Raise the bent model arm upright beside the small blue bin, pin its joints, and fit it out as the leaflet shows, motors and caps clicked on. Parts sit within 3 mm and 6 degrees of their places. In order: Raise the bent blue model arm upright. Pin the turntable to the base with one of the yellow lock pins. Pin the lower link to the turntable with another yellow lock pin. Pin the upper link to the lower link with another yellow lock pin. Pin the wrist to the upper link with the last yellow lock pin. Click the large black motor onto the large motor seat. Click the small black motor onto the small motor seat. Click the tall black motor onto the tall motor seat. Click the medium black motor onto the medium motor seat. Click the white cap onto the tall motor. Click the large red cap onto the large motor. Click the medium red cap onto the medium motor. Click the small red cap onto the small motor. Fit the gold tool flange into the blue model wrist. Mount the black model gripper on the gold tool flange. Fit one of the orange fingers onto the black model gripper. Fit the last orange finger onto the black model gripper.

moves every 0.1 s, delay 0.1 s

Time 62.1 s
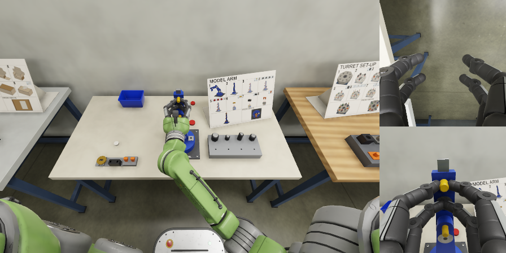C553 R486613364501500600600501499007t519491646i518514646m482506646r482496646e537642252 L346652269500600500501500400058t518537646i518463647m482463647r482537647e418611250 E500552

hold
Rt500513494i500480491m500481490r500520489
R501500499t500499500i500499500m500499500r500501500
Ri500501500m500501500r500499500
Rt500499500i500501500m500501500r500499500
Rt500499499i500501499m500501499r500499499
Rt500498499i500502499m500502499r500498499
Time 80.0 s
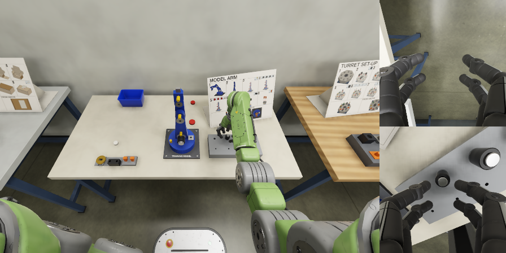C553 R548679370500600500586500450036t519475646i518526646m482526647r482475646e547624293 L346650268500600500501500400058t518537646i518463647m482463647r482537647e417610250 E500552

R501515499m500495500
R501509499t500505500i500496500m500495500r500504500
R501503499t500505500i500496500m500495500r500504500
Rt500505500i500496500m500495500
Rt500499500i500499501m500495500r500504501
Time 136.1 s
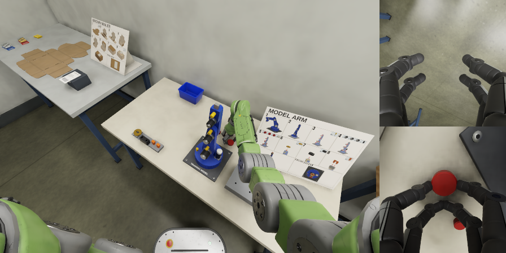C553 R556696378500600501406500467032t518479646i518527646m482506645r482497646e551625301 L346651268500600500501500400058t518537646i518463647m482463647r482537647e417610250 E500552

R501453487507490494500
R501457476513482490500
R501468468516475486500
R500477462517472482500
R498479462518471480500
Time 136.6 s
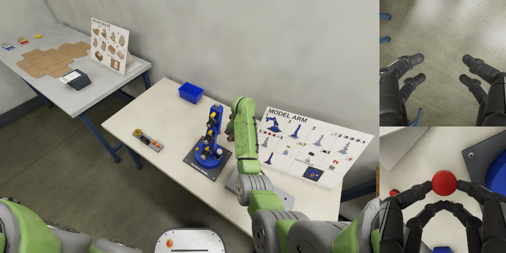C553 R556676370511597519418520447032t518479646i518527646m482506645r482497646e548635283 L346651268501600500501500400058t518537646i518463647m482463647r482537647e417610250 E500552

R496483460517472477500
R493486460516474475500
R490488459514475474500
R486490458513476472500
R482494458512478469500
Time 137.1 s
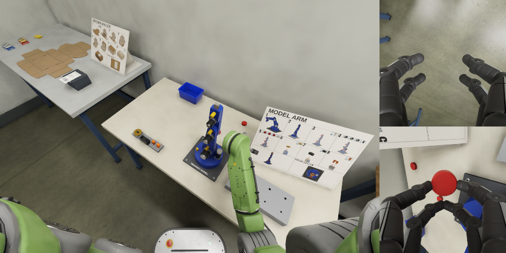C553 R553667351529578556468563429032t518479646i518527646m482506645r482497646e547646245 L346651268501600500501500400058t518537646i518463647m482463647r482537647e418610250 E500552

R479497459511480467500
R475501461509482465500
R470505464508484463500
R464510469506486461500
R460514475503489460500
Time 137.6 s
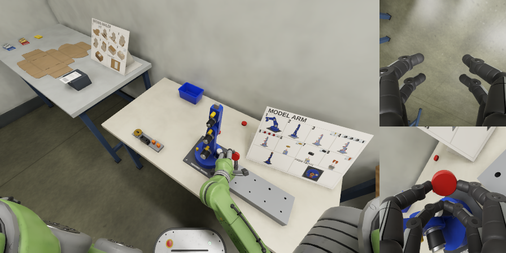C553 R541665331543544579535573441032t518479646i518527646m482506645r482497646e564643223 L346651269500600500501500400058t518537646i518463647m482463647r482537647e417610251 E500552

R454519485500494459500
R450524493498497458500
R451526504495500462500
R457526512493502468500
R467522517493503475500
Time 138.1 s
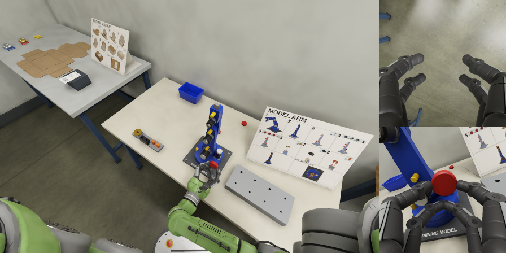C553 R521673324552511585578534447032t518479646i518527646m482506645r482497646e552648240 L346651269500600500501500400058t518537646i518463647m482463647r482537647e417611250 E500552

R478517518493503482500
R493510517495501490500
R503504514
R506501507
hold
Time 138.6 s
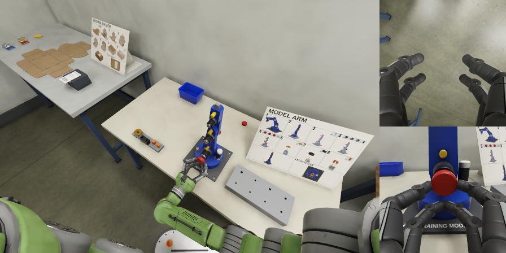C553 R510682333558500581581500442032t518479646i518527646m482506645r482497646e534647250 L347651269500600500501500400058t518537646i518463647m482463647r482537647e418610250 E500552

R501500499500500500500
hold
hold
R502499501500500501500
R503498503500499501500
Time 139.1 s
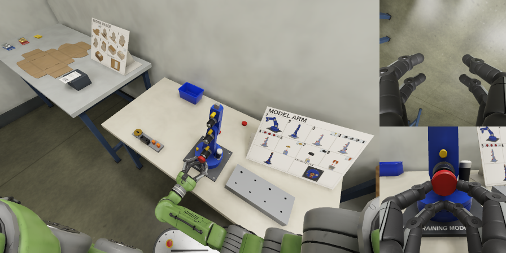C553 R510682334558500581581500442032t518479646i518527646m482506645r482497646e534648250 L347651269501600500501500400058t518537646i518463647m482463647r482537647e418610250 E500552

R504499503
R504499503
R504499504
R503499504
R503500504
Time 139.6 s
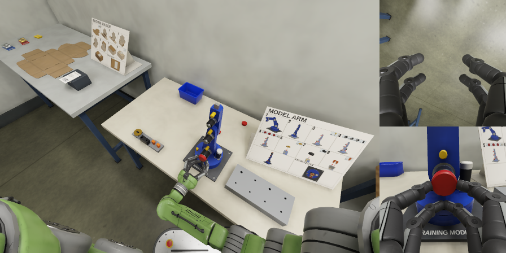C553 R511681336557500582582500443032t518479646i518527646m482506645r482497646e535648250 L347651269500600500501500400058t518537646i518463647m482463647r482537647e418610250 E500552

R504500504
R505500505
R506500506t500532484
hold
hold
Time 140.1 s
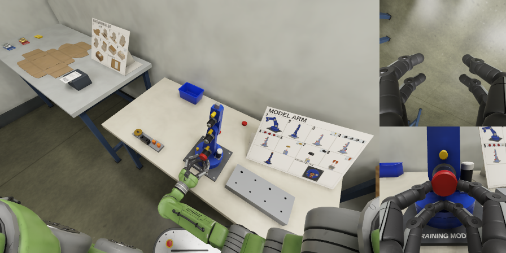C553 R512682338557500582582500443032t518479645i518527645m482506645r482497646e536648251 L347651269501600500501500400058t518537646i518463647m482463647r482537647e418610251 E500552

Rt500533483i500452474
hold
Rt500526488i500462483m500465476r500535474
R503500503t500509497i500486497m500487494r500514493
R502500501t500499500i500500501m500500501r500500501
R502500501t500499500i500501500m500501500r500499500
R502500501t500499500i500501500m500501499r500499499
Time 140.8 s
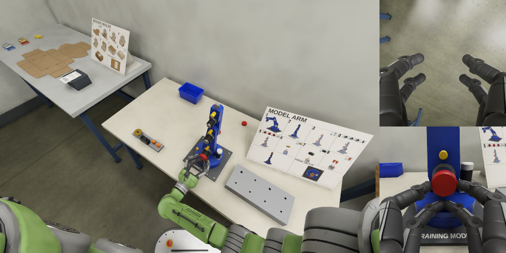C553 R512681337557500582582500443036t518477646i518529646m482508647r482495647e535648250 L347651269500600500501500400058t518537646i518463647m482463647r482537647e418610250 E500552

Rt500498500i500501500m500501499r500499499
Rt500495500i500505500m500506499r500494499
Rt501487500i500512500m500518500r500482500
Rt501487501i500513501m500524501r500475501
Rt500493501i500508501r500478501
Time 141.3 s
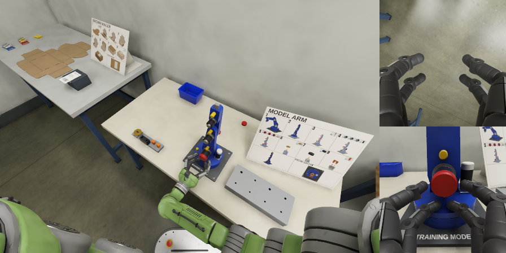C553 R512682338557500582582500443054t518467646i518537646m482519646r482484646e535648250 L347651269501600500501500400058t518537646i518463647m482463647r482537647e418610250 E500552

Rt500499500i500501500r500486500
Rt500503500i500497500
Rt500503500i500496500
R500499497500500501500i500498500m500497500r500502500
R498498489500500504500t500504500i500495500r500503500
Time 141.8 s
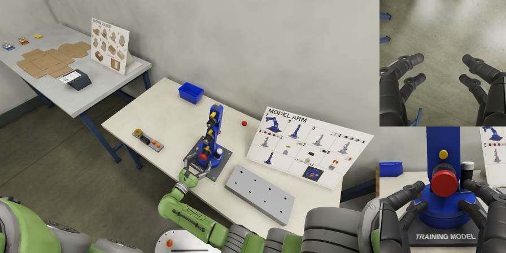C553 R512682337557500582582500443058t518465646i518539647m482533647r482466647e535648250 L347651269500600500501500400058t518537646i518463647m482463647r482537647e418610250 E500552

R498495479501501509500t500504500i500495500
R509489471501501522500i500495500
R523482470502502534500i500495500
R532477474503505540500t500503499i500496499m500496499r500505499
R535474482503508542500t500501500i500497500m500500499r500501500
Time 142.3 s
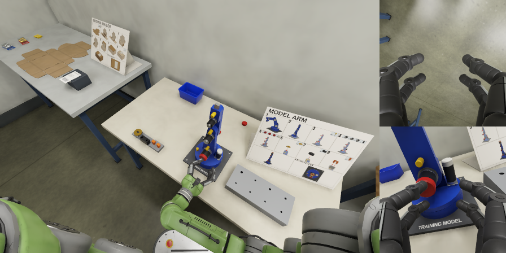C553 R517677326555520581575531442048t518470647i518533647m482530647r482469647e548648243 L347651269501600500501500400058t518537646i518463647m482463647r482537647e418610250 E500552

R537470494503511541500t500499500m500501500
R537467504503515540500
R537466515503518539500t500499500
R538465524503521538500r500499500
R538465533503524536500
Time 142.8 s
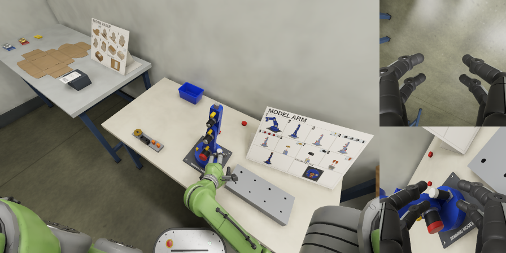C553 R535662327545555570518571432046t518469646i518531647m482530647r482470647e562644230 L346651269501600500501500400058t518537646i518463647m482463647r482537647e417610250 E500552

R537467541503526534500
R536471548503528532500e464503557
R534476552504530530500e475498571
R532483556504531529500e487491576
R529491558505532528500e497485573
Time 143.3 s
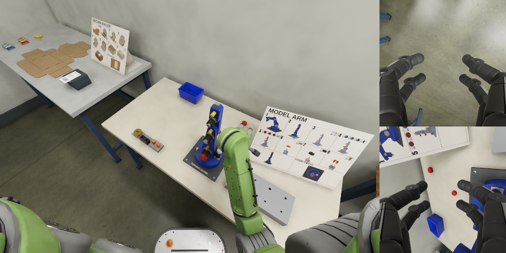C553 R554647349536576555444564448046t518469646i518531647m482531647r482470647e545644249 L346650269501600500501500400058t518537646i518463647m482463647r482537647e418610250 E500552

R525502559506534528500
R520514557506535527500
R514529551507534525500
R507542543508532523500
R500552532509529520500
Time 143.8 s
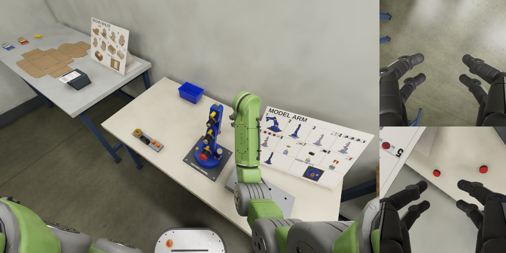C553 R563655378526586544404528502046t518469646i518531647m482531647r482470647e547637281 L346650268500600500501500400058t518537646i518463647m482463647r482537647e417610250 E500552

R496556523509526518500
R494550515507520514500
R495538510506514510500
R497521505504507505500
hold
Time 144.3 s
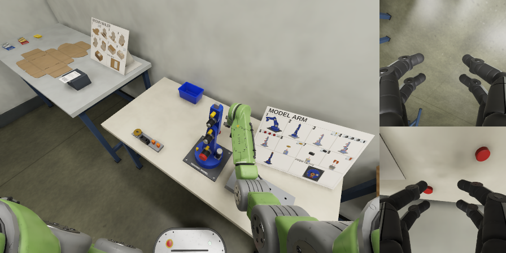C553 R562677388521587545408502538046t518469646i518531647m482531647r482470647e547638284 L346650268500600500501500400058t518537646i518463647m482463647r482537647e417610250 E500552

R499501499
hold
hold
R501500499
R502501499
hold
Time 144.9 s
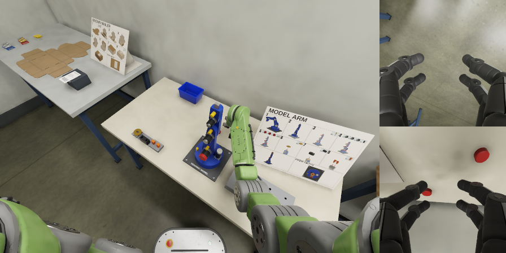C553 R561679389520586546408500540046t518469646i518531647m482531647r482470647e547638284 L346650268500600500501500400058t518537646i518463647m482463647r482537647e417610250 E500552

hold
hold
B503502497
B513507487
B527513474
B539519462
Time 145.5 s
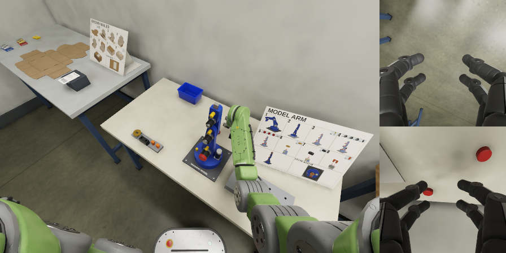C552 R561679390520586546408500540046t518469646i518531647m482531647r482470647e547638286 L346650269500600500501500400058t518537646i518463647m482463647r482537647e417610252 E500552

B546522456
B548523454
B544521458
B534517467
B521510479
